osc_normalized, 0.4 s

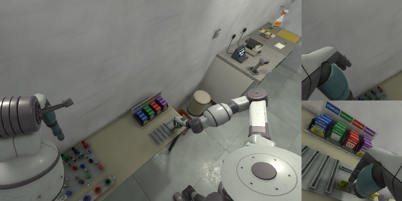R 538 -271 44, 8 0 -100, 98 -16 8, 0, tips 22 47 154, 24 72 155, 9 54 93. L 681 423 686, 0 0 -100, -100 0 0, 119, tips 21 14 152, 30 -130 154, 6 -130 154. Base. Camera 280 344 1197, 41 -42 -81, -63 -77 8

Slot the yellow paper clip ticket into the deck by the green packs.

[0.003, 0.003, 0.066, 0.000, 0.000, 0.000, 1.00, 0.004, 0.035, -0.013, 0.005, -0.035, -0.011, 0.000, 0.000, -0.012, 0.000, 0.000, 0.000, 0.000, 0.000, 0.000, -1.00, 0.000, 0.000, 0.000, 0.000, 0.000, 0.000, 0.000, 0.000, 0.000, 0.000, 0.000, 0.000]
